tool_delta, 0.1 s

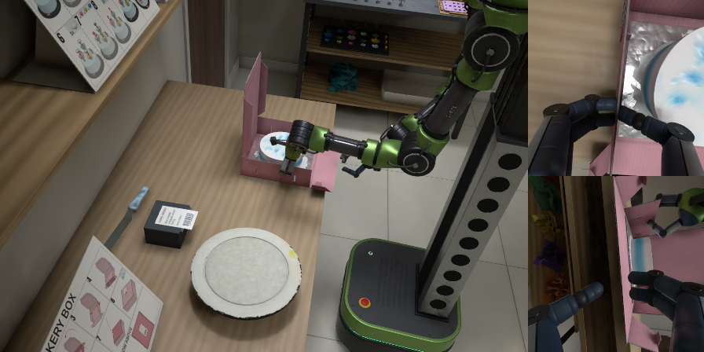R 354 1224 1414, -96 23 -14, -24 -97 4, 30, tips 0 -24 129, 12 23 131, -12 23 131. L 135 1162 1299, -20 98 4, 21 0 98, 0, tips 0 8 128, 12 -6 129, -12 -6 130. Base. Camera 1221, 4 68 74, 100 -5 0

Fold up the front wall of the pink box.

R490508528500500500491t500505500i500495500m500496500 L500500500500500500501t500489493i500510493m500510495 B500500500
